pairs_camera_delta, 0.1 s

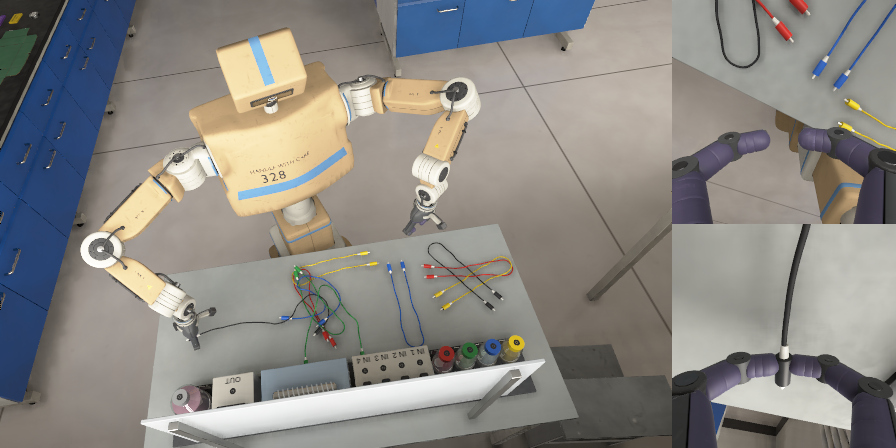R -455 369 1346, -7 62 78, 42 73 -54, 6, tips 0 -12 128, 0 11 129. L 261 11 1342, 0 47 88, -76 57 -30, 21, tips 0 19 130, 0 -19 131. Base. Camera 1312, -9 -55 -83

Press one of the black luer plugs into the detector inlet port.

R: position x=-42 y=+4 z=-3 rotation rx=-2.1 ry=-4.0 rz=+3.5 grip=-6 thumb thumb_x=+0 thumb_y=+17 thumb_z=-12 index index_x=+0 index_y=-27 index_z=-22 | L: position x=+0 y=+0 z=+0 grip=+1 thumb thumb_x=+0 thumb_y=+0 thumb_z=+0 index index_x=+0 index_y=+0 index_z=+0 | base forward=+0 left=+0 turn_left=+0.0
